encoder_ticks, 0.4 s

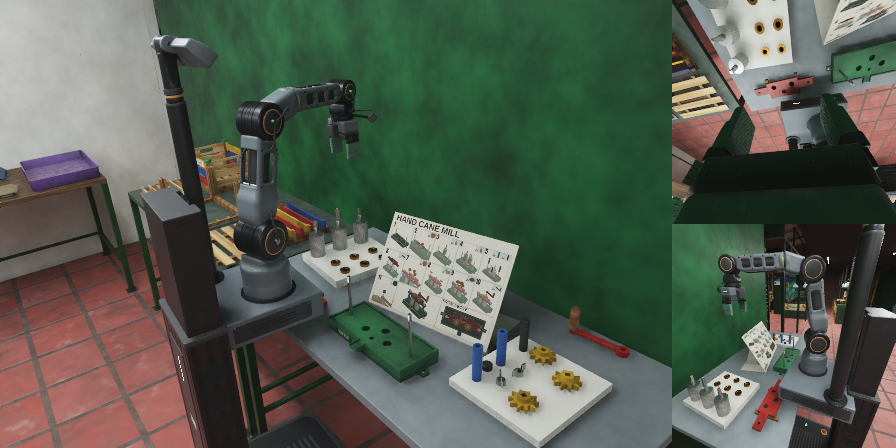R joints -20 3 91 0 87 20, 425 135 460, 0 0 -100, 1 -100 0, 82. Torso joints 577. Base. Camera -403 -1252 918, 45 80 -40, 85 -51 -7
1816,2081,3079,2047,3034,2272,82,577,0,0,2048

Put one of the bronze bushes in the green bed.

1792,2151,3185,2047,2859,2289,72,577,0,0,2048
